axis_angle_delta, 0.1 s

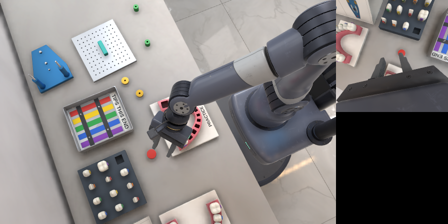R 469 -4 972, 41 30 -86, 58 -81 -1, 40. Base. Camera 512 128 1868, -11 -25 -96, -91 41 0

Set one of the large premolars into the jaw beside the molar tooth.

position: 4.7 0.1 0.1; rotation: 0.08 -0.09 0.99 18.5
base: 0.0 0.0 0.0
